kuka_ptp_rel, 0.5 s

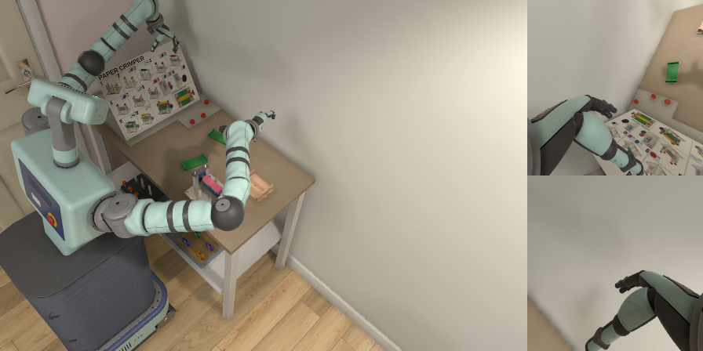R joints 107 81 -83 105 -140 51 -130, 645 -247 312, 48 8 -88, 87 13 48, 81, tips 13 -10 103, 18 89 104, 3 90 105. L joints 96 49 -28 47 107 -130 40, 648 306 326, -24 12 -96, -92 29 26, 80, tips 12 7 104, 20 -86 105, 6 -86 105. Torso joints 195. Base. Camera -179 -914 1363, 50 38 -78, 69 -72 9

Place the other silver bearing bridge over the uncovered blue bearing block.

R: PTP_REL {A1 -0.44, A2 1.28, A3 0.16, A4 0.53, A5 0.54, A6 -0.99, A7 0.00}
L: PTP_REL {A1 0.09, A2 -0.01, A3 -0.42, A4 1.67, A5 0.92, A6 -0.99, A7 2.08}
L: GRIP(79.9)
SET_base({forward 38.7, left 115.9, turn_left -0.74})
